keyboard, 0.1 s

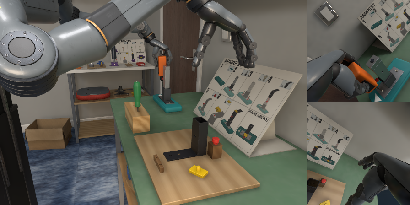R 161 78 539, 0 100 0, 100 0 4, 96, tips 17 -13 122, 29 106 124, 6 107 125, -18 107 121. L 45 185 1211, 4 100 -1, -100 4 5, 35, tips 23 -21 123, 26 -73 125, 6 -71 124, -14 -43 56. Camera 400, 0 32 95, 100 1 0

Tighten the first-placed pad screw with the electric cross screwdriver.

L> f4 x15
